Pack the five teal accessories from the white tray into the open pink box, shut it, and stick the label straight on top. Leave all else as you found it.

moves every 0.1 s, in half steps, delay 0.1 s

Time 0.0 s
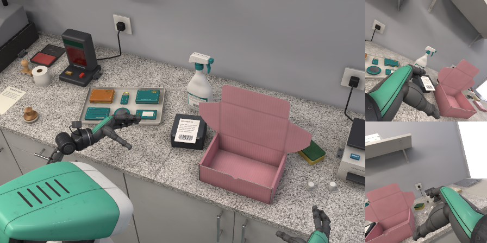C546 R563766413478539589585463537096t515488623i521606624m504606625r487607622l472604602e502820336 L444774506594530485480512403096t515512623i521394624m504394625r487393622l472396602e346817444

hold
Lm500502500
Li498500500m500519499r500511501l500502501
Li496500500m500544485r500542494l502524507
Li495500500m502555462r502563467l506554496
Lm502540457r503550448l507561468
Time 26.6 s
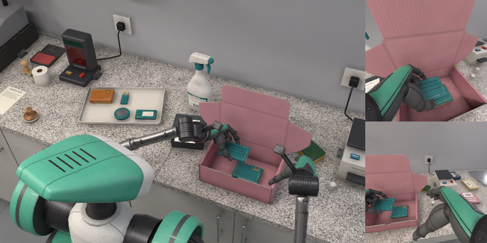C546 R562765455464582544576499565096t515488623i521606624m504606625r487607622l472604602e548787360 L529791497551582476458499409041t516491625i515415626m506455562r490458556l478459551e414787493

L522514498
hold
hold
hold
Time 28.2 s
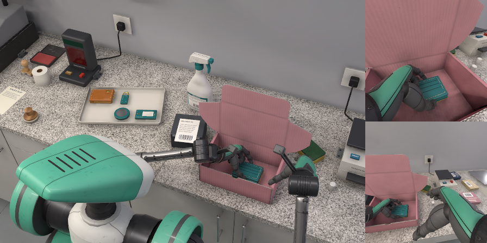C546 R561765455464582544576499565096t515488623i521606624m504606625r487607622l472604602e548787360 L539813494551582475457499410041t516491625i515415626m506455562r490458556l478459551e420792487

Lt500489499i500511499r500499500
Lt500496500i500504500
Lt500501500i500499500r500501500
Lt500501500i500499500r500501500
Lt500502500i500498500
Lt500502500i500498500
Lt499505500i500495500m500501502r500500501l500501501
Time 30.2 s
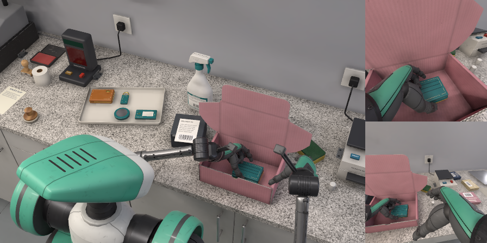C546 R562765455464582544576499565096t515488623i521606624m504606625r487607622l472604602e548787360 L538810494551582475457499410050t515498625i515408625m506457574r490460566l479461559e419791488

L467410503500494500500
L453408500500486500500e484472523
L436420501500478500500e476476524
L420446519500474500500e458490523
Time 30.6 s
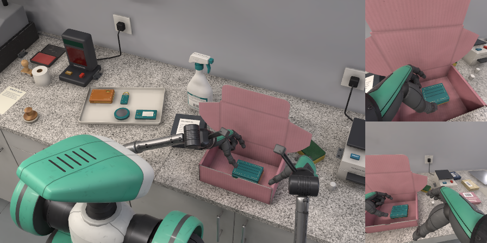C546 R562764455464582544576499565096t515488623i521606624m504606625r487607622l472604602e548787360 L530792495553582479464499407050t515498625i515408625m506457574r490460566l479461559e417786492

L410472543500474500500e441502523
L404490558500474500500
L404498563499476502500
L406502564499476502500
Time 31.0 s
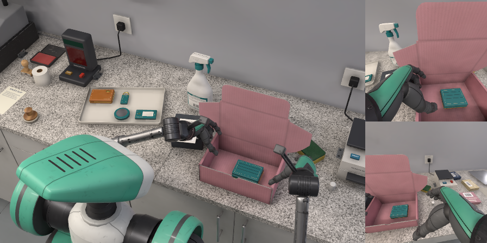C546 R561764455464582544576499565096t515488623i521606624m504606625r487607622l472604602e548787360 L511786505557582490483500402050t515498625i515408625m506457574r490460566l479461559e406786496

L407504562499476502500e427506509
L409504563500476500500e426502509
L408502565500476500500
L408502565499476502500
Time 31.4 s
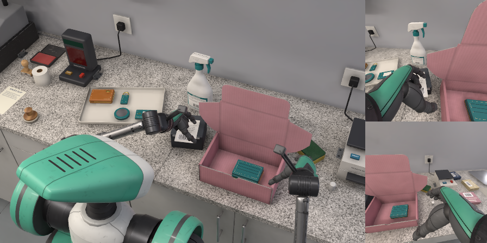C546 R561765455464582544576499565096t515488623i521606624m504606625r487607622l472604602e548787360 L492787519558582500500500400050t515498625i515408625m506457574r490460566l479461559e390788499

L409502563500476500500
L409502563500476500500e429496493
L409502563500476500500e432492492
L409502563500476500500e438490490
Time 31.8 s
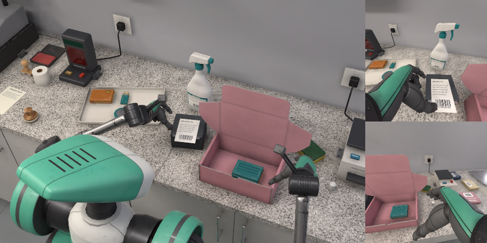C546 R561764455464582544576499565096t515488623i521606624m504606625r487607622l472604602e548787360 L472787534557582510518499402050t515498625i515408625m506457574r490460566l479461559e375788498

L409504563499476502500
L409502563499476502500
L409504561500476500500
L409508561500476500500
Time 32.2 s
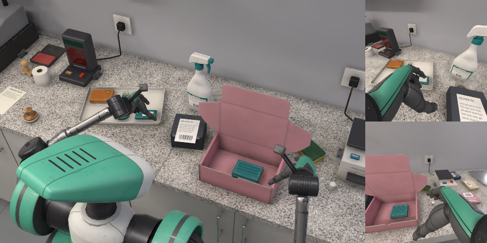C546 R561764455464582544576499565096t515488623i521606624m504606625r487607622l472604602e548787360 L452788548554582519535499406050t515498625i515408625m506457574r490460566l479461559e362787495

L409516561500476500500e451488481
L412526560502476501500e454488480
L414534557502474501500e461494480
L420546551500474500500e468500479
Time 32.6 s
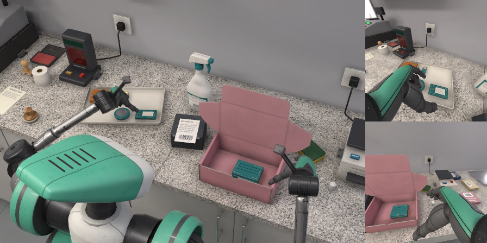C546 R561764455464582544576499565096t515488623i521606624m504606625r487607622l472604602e548787360 L433792561550582528551499414050t515498625i515408625m506457574r490460566l479461559e351785491

L429550546500478500500e473502482
L446542535500484500500e482502486
L464532522500488500500e491502491
L483516511
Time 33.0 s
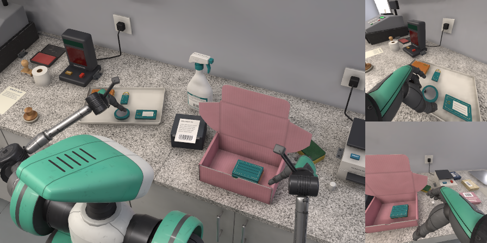C546 R561764455464582544576499565096t515488623i521606624m504606625r487607622l472604602e548787360 L420802570546582535563498422050t515498625i515408625m506457574r490460566l479461559e345785487

hold
L501500498
hold
L500502500
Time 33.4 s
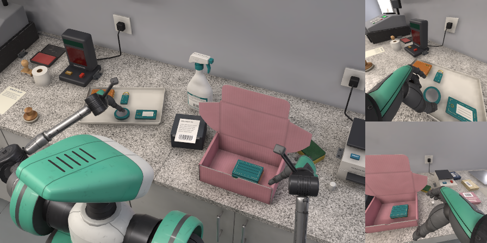C546 R561764455464582544576499565096t515488623i521606624m504606625r487607622l472604602e547787360 L418803571545582536564499423050t515498625i515408625m506457574r490460566l479461559e345785487

L504514502
L507528504
L510540507
L509544509500502500500
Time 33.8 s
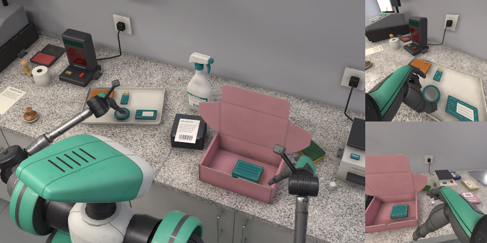C546 R561764455464582544576499565096t515488623i521606624m504606625r487607622l472604602e547787360 L419807572545582536564498423050t515498625i515408625m506457574r490460566l479461559e346786486

L508544506
L505540503
L504532502
L500526500
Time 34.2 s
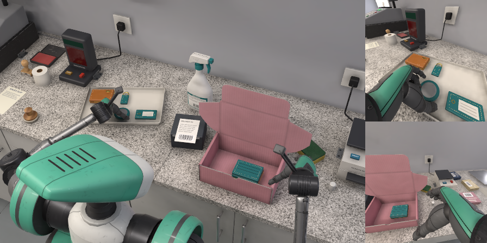C546 R561764455464582544576499565096t515488623i521606624m504606625r487607622l472604602e548787360 L421816573545582535563498423050t515498625i515408625m506457574r490460566l479461559e347789486

L500516500
Lt499501500
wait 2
Lt499495500i499506500
Lt499489500i499511500
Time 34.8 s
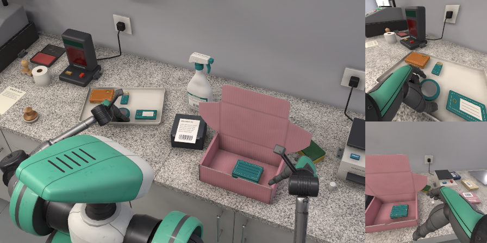C546 R561764455464582544576499565096t515488623i521606624m504606625r487607622l472604602e547787360 L421818573546581536563499423050t516498625i516408625m506457574r490460566l479461559e347790485

Lt499498500i499503500
Lt498493500i499509500m500500498r500500499l500500499
L501508498t499488500i500514500m500500497r500500497l500500497
Lt499485499i500516499m500500497l501500497
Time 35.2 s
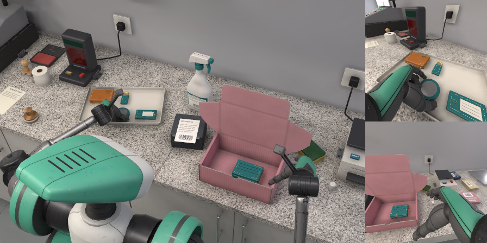C546 R561764455464582544576499565096t515488623i521606624m504606625r487607622l472604602e547787360 L421818573545581536563499423042t517492625i516414625m506457573r490460565l479461559e347790485

Lt499486499i500515499m500500497r500500497
Lt499486499i500515499m500500497r500500497l501499497
Li500516499m500500497
Lm500500497r500500497l500500498
Lm500500497r500499497l500500498
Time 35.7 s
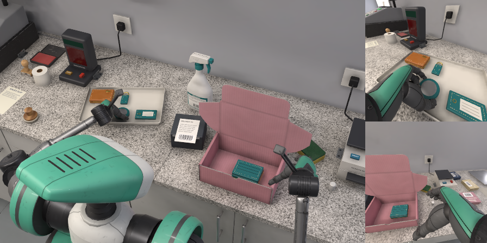C546 R561764455464582544576499565096t515488623i521606624m504606625r487607622l472604602e547787360 L421818573545581536563499423038t517489625i516416626m506457568r490460561l479460554e347790485

L503496499
L503476499m500500497r500499498l500499498
L509448496497504501500e498480512
L517426489500510500500t500486498m500499498r500499498l500499499
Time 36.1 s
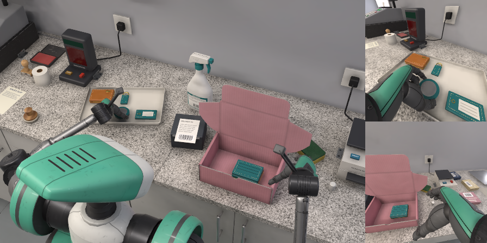C546 R561765455464582544576499565096t515488623i521606624m504606625r487607622l472604602e548787360 L421815573545582535563498422038t516490625i515417626m506456565r490459558l479460552e347790486

L529416479500514500500
L543412470500518500500
L555420463500524500500
L568436456500526500500
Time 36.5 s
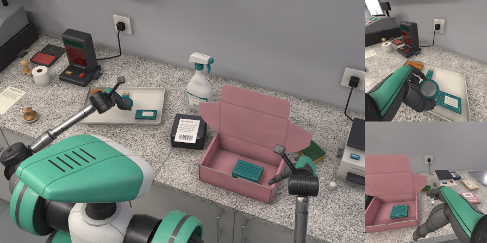C546 R561764455464582544576499565096t515488623i521606624m504606625r487607622l472604602e548787360 L429797568549582530554499416039t515490624i515417626m506456564r490458556l478459551e349786489

L577452448500526500500
L582468441500524500500e535498520
L585480441500524500500e538500518
L585488441500524500500e542506515
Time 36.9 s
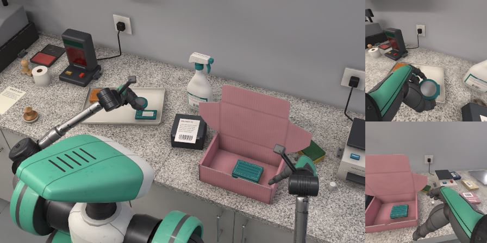C546 R561765455464582544576499565096t515488623i521606624m504606625r487607622l472604602e548787360 L445788556553582520537499407039t515490624i515417626m506456564r490458556l478459551e355785493

L586494439498524499500e544510514
L586498439498524499500e549510514
L586498439500524500500e552510513
L586498439500522500500t502485499m500499499r499499499l500499499e555508511
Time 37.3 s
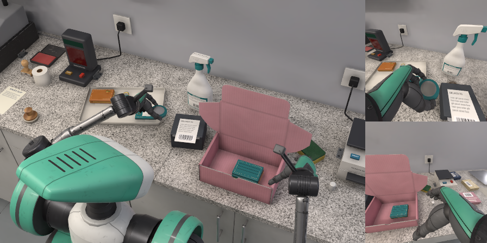C546 R561764455464582544576499565096t515488623i521606624m504606625r487607622l472604602e548787360 L464787542556582510520499402039t515490624i515417626m506456564r490458556l478459551e365786496

L586496439501522498500e558506510
L586496439501522498500e559504508
L584500438500524500500e563504506
L586498439500524500500e563500504
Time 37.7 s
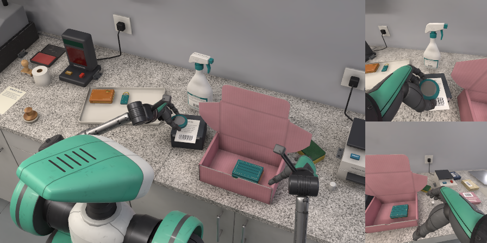C546 R561765455464582544576499565096t515488623i521606624m504606625r487607622l472604602e548787360 L482787528557582501504499400039t516490624i515417626m506455563r490457556l478458551e378788499

L586496439500522500500e565498500
L586496439500522500500e566496498
L587498437498524499500e565496496
L586500439498524499500e567494492
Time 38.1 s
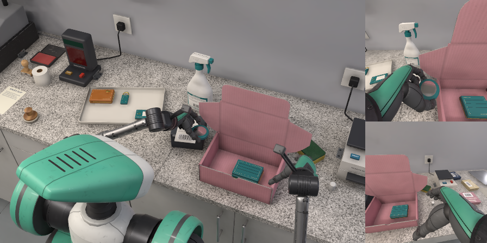C546 R561764455464582544576499565096t515488623i521606624m504606625r487607622l472604602e548787360 L501786515556582492487499401039t516490624i515417626m506455563r490457556l478458550e392787499

L587502442501522498500e567494488
L590506445501522498500e566492485
L590516452500524500500
L587524462500522500500
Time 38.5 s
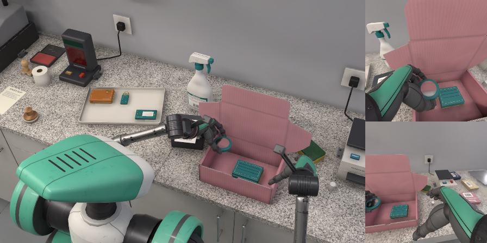C546 R561764455464582544576499565096t515488623i521606624m504606625r487607622l472604602e548787360 L520788502554582482470499405039t516490624i515417626m506455563r490457556l478458550e407786496

L573526473501518498500
L553524485499514497500
L530518495499508497500
hold
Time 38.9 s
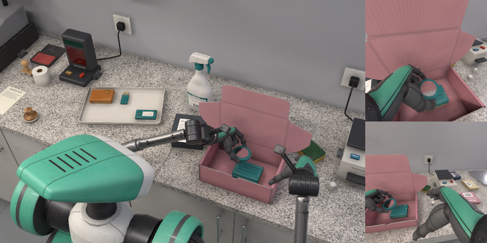C546 R562765455464582544576499565096t515488623i521606624m504606625r487607622l472604602e548787360 L534793496551582475458498409039t516490624i515417626m506455563r490457556l478458550e418785492

L499500502500500500500
hold
L500498500
L503508499
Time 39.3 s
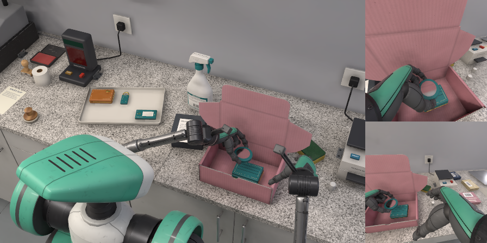C546 R561764455464582544576499565096t515488623i521606624m504606625r487607622l472604602e548787360 L534793496551582474457499410039t516490624i515417626m506455563r490457556l478458550e419785491

L506524497
L510542494
L515554492e503516490
L517556493
